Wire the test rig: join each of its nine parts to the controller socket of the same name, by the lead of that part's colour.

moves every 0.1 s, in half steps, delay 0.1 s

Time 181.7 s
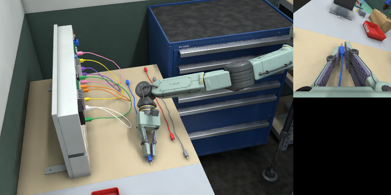C538 R497720452503544410407468481012e580666494

R510478504503502500500
R521452507504504501500
R535428513507512501500
R547422519513520501500
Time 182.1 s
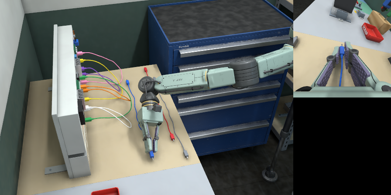C538 R501711454499546411407468485012e586657487

R556420526518526501500
R559418529520528500500
R561416530520530500500e603434442
R562418531521530499500e604474437
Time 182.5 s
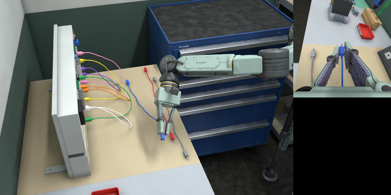C538 R512696459483556419405468498012e601643477

R564418530520530497500e602494441
R561416527520530497500e598486457
R559418531520530497500e591494464
R561416533520530497500e582508466
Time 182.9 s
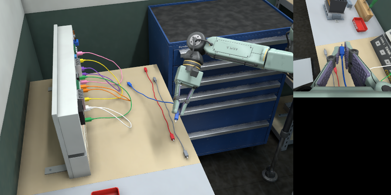C538 R525679466467567434406468515012e623638465

R564416530520532494500e575508473
R562416529518532493500
R562414531520532492500
R555420530520530492500
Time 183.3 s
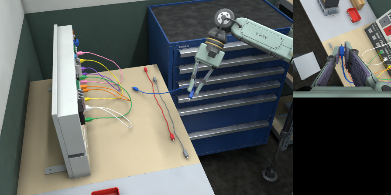C538 R540659474455578456411468534012e643638459

R521444521518528493500
R483474511514526494500
R442512498509518494500
R417540487503512497500
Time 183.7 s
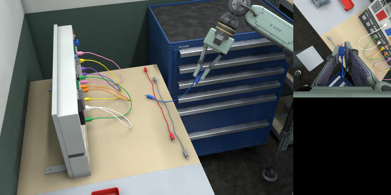C538 R538653476453584472417469546012e641640459

R408552481500512500500
R405554481499518501500
R405554481497522500500
R404554480497526500500
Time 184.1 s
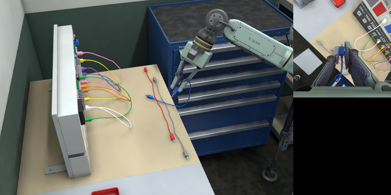C538 R519664472451584478423470556012e628646460

R404556480497528500500
R404556480496528501500
R408554481494526503500
R410556483493526507500
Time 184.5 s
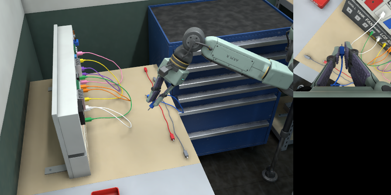C538 R498675468448584486435472571012e615653464

R415556483490524510500
R422554484486522514500
R434552487484520518500
R442550487486518523500
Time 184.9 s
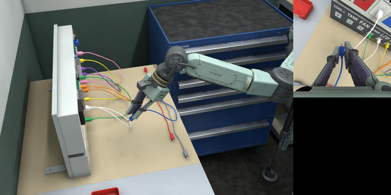C538 R483685466441580489448474581012e607659467

R451546487486516525500
R458542489486514525500
R460540491486514528500
R462538493487512527500
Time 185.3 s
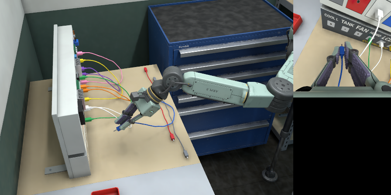C538 R472696463425565489465475590012e607672466

R462540493489512528500
R462540493490514527500
R459538490493512524500
R456534490494508520500
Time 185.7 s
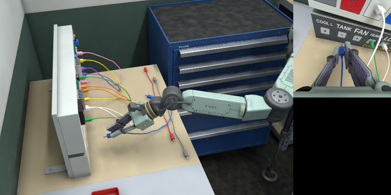C538 R464704462414550492478476594012e607682467

R455530491496504513500
R459520493
R476508496
hold
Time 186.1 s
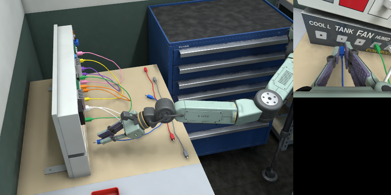C538 R456709460411545493481477595012e601685472

hold
hold
R484500499500502500500
R473498496
